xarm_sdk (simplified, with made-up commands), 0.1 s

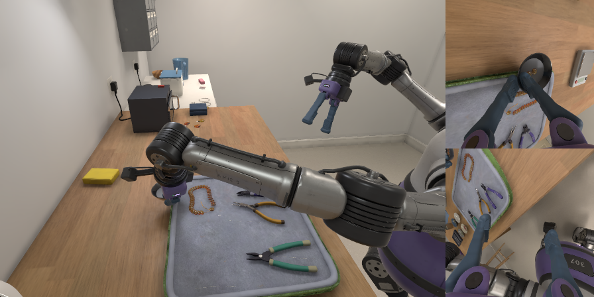R 405 172 159, 11 48 -87, -23 -84 -49, 100. L 593 588 62, 41 -22 -88, 78 -41 47, 3. Camera 184 890 465, 55 -68 -48, -78 -63 -1
right.set_servo_cartesian([404.9, 171.7, 159.3, -150.8, 1.0, -15.0])
right.set_gripper_position(849)
left.set_servo_cartesian([592.8, 587.9, 61.6, 152.1, 0.2, 62.1])
left.set_gripper_position(29)

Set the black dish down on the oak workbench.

right.set_servo_cartesian([405.0, 171.5, 159.3, -150.8, 1.1, -15.0])
left.set_servo_cartesian([612.7, 618.6, 58.6, 152.1, -0.3, 68.6])
left.set_gripper_position(1)
